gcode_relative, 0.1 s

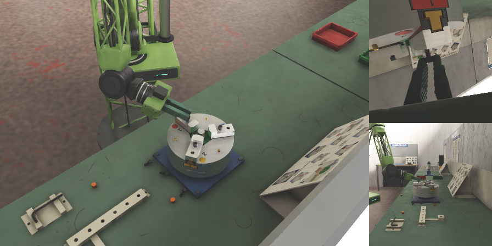R 725 147 155, 47 83 -30, -87 49 0, 12. Base. Camera 1393 -28 838, -68 16 -72, 20 98 2

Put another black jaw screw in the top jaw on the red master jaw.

G91 G1 X0.2 Y0.1 Z-2.4 A0.0 B0.0 C0.0 S0.3
